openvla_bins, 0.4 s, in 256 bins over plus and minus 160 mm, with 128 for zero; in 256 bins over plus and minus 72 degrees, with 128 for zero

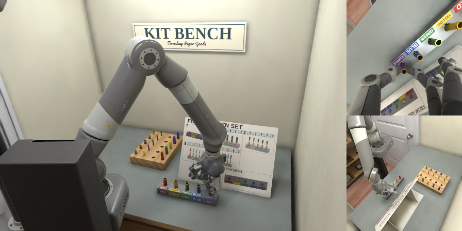R 157 303 1152, 3 86 50, -42 -45 79, 11, tips 0 -19 175, 30 95 176, 0 15 178, -30 95 176. Base. Camera 875, -6 -89 -45

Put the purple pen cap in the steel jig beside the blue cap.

123 112 121 128 128 128 39 128 122 129 128 134 125 128 135 129 128 134 125 128 128 128
